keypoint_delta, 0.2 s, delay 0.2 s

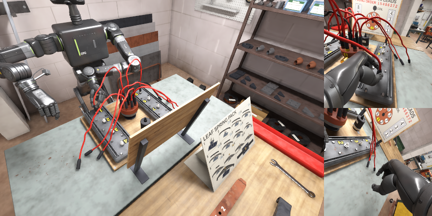R -494 551 507, -6 98 -16, 92 -1 -40, 17, tips 15 24 125, 15 70 126, 6 43 74, -10 40 66, -22 39 60. L -375 644 686, -14 67 -73, -94 14 31, 3, tips 16 -34 123, 16 -59 124, 7 -45 63, -10 -43 56, -22 -41 51. Base. Camera 764, 3 68 73, 100 -5 0

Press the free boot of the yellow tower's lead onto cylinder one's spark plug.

R500500500496500502504500499t500500500i500500500m500500500r500500500l500500499 L500500500495501500504499498t500501500i500499500m500500500r500500500l500500501 B500500500
